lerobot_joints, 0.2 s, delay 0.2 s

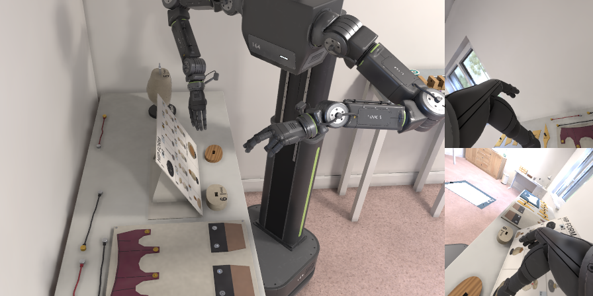R joints 0 81 -63 133 14 -21 39, 223 -204 216, -13 11 -99, 71 71 -2, 81, tips 13 -11 103, 18 89 104, 3 90 106, -11 91 102, -23 88 86. L joints -20 66 11 133 39 -28 41, 471 261 463, 50 -35 -79, -81 14 -57, 81, tips 13 10 103, 20 -89 104, 5 -89 105, -8 -33 56, -18 -33 50. Torso joints 922. Base. Camera 1168 784 1124, -58 -54 -60, -70 71 4
{"right_j1.pos": -0.5, "right_j2.pos": 80.8, "right_j3.pos": -63.5, "right_j4.pos": 133.1, "right_j5.pos": 14.4, "right_j6.pos": -21.4, "right_j7.pos": 39.4, "right_grip.pos": 100, "right_thumb_x.pos": 12.5, "right_thumb_y.pos": -10.9, "right_thumb_z.pos": 103.1, "right_index_x.pos": 17.7, "right_index_y.pos": 89.3, "right_index_z.pos": 104.1, "right_middle_x.pos": 3.2, "right_middle_y.pos": 89.9, "right_middle_z.pos": 105.5, "right_ring_x.pos": -10.6, "right_ring_y.pos": 90.5, "right_ring_z.pos": 102.3, "right_little_x.pos": -23.5, "right_little_y.pos": 88.0, "right_little_z.pos": 85.6, "left_j1.pos": -20.2, "left_j2.pos": 65.6, "left_j3.pos": 10.7, "left_j4.pos": 133.3, "left_j5.pos": 38.8, "left_j6.pos": -27.6, "left_j7.pos": 40.8, "left_grip.pos": 100, "left_thumb_x.pos": 12.8, "left_thumb_y.pos": 10.3, "left_thumb_z.pos": 103.2, "left_index_x.pos": 19.7, "left_index_y.pos": -89.1, "left_index_z.pos": 104.3, "left_middle_x.pos": 5.2, "left_middle_y.pos": -89.2, "left_middle_z.pos": 105.4, "left_ring_x.pos": -8.5, "left_ring_y.pos": -33.4, "left_ring_z.pos": 55.6, "left_little_x.pos": -17.7, "left_little_y.pos": -32.7, "left_little_z.pos": 49.9, "t1.pos": 922.2, "forward.pos": 0.0, "left.pos": 0.0, "turn_left.pos": 0.0}

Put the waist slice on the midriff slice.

{"right_j1.pos": -9.7, "right_j2.pos": 61.3, "right_j3.pos": -55.3, "right_j4.pos": 129.3, "right_j5.pos": -6.2, "right_j6.pos": -42.2, "right_j7.pos": 61.3, "right_grip.pos": 100, "right_thumb_x.pos": 12.7, "right_thumb_y.pos": -11.1, "right_thumb_z.pos": 103.0, "right_index_x.pos": 17.7, "right_index_y.pos": 89.2, "right_index_z.pos": 104.2, "right_middle_x.pos": 3.2, "right_middle_y.pos": 90.0, "right_middle_z.pos": 105.5, "right_ring_x.pos": -10.6, "right_ring_y.pos": 90.5, "right_ring_z.pos": 102.3, "right_little_x.pos": -23.7, "right_little_y.pos": 88.5, "right_little_z.pos": 85.3, "left_j1.pos": -20.2, "left_j2.pos": 65.6, "left_j3.pos": 10.7, "left_j4.pos": 133.2, "left_j5.pos": 38.8, "left_j6.pos": -27.5, "left_j7.pos": 40.8, "left_grip.pos": 100, "left_thumb_x.pos": 12.7, "left_thumb_y.pos": 10.0, "left_thumb_z.pos": 103.7, "left_index_x.pos": 19.7, "left_index_y.pos": -88.7, "left_index_z.pos": 104.4, "left_middle_x.pos": 5.2, "left_middle_y.pos": -89.4, "left_middle_z.pos": 105.4, "left_ring_x.pos": -8.6, "left_ring_y.pos": -33.4, "left_ring_z.pos": 54.9, "left_little_x.pos": -17.4, "left_little_y.pos": -32.7, "left_little_z.pos": 49.9, "t1.pos": 922.2, "forward.pos": 0.0, "left.pos": 0.0, "turn_left.pos": 0.0}
